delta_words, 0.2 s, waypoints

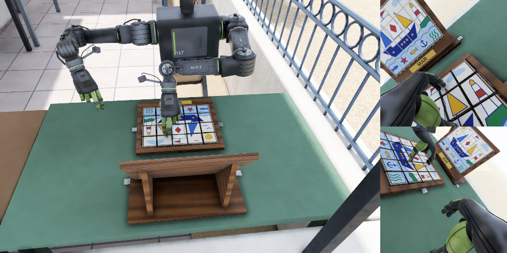R -373 701 856, 1 100 0, 62 -1 -78, 80, tips 15 -1 124, 24 94 125, 6 94 125, -10 40 66, -21 40 59. L -74 754 782, 0 100 1, -10 -1 99, 79, tips 15 0 125, 24 -94 126, 7 -94 125, -10 -40 66, -22 -39 59. Base. Camera 793, 2 70 72, 100 -3 0

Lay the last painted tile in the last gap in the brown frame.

R left 2 away 1 tipaway 0 open 1t500500500i500500500m500500500r500500499l500500500 L right 44 up 6 away 13 cw 2 open 1t500500500i500500500m500500500r500500500l500500500 B500500500
